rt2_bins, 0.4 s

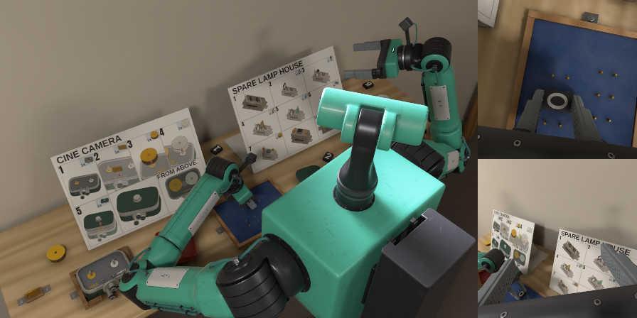R 383 -393 458, 84 47 -29, 50 -87 4, 110. L 467 -88 31, -6 -41 -91, -99 15 0, 36. Base. Camera -303 579 1298, 53 -44 -73, -65 -76 -2

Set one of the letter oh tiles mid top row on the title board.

0 128 128 128 128 128 128 0 128 128 128 128 128 128 113 128 128 128
